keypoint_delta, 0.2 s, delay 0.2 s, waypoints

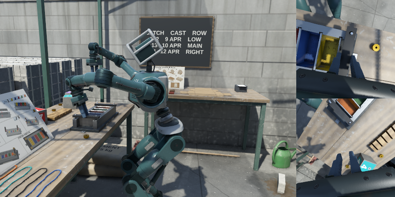R -399 195 1715, 0 100 1, -69 1 -72, 20. L -361 381 1287, 33 94 -5, -16 0 -99, 26. Base. Camera 475, 0 21 98, 100 -2 0

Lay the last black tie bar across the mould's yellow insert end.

R500500500 L499500499504499524496499474 B500500500
